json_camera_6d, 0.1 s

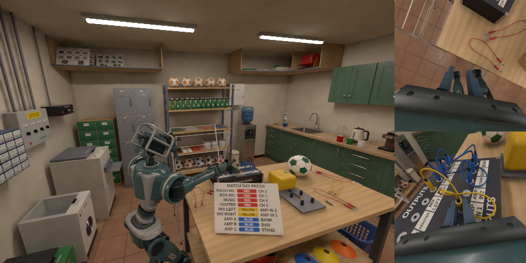R 381 375 1578, 67 34 65, 64 18 -75, 13. L -176 224 1418, 27 89 36, 49 19 -85, 30. Base. Camera 862, -1 -97 -23
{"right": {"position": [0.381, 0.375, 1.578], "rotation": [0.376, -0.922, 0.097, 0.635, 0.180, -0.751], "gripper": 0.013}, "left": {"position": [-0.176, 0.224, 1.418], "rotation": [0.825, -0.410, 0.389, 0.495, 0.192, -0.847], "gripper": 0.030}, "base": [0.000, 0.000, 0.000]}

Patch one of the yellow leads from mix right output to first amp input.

{"right": {"position": [0.381, 0.376, 1.577], "rotation": [0.372, -0.923, 0.097, 0.630, 0.175, -0.757], "gripper": 0.027}, "left": {"position": [-0.175, 0.224, 1.419], "rotation": [0.825, -0.409, 0.389, 0.495, 0.193, -0.847], "gripper": 0.030}, "base": [0.000, 0.000, 0.000]}
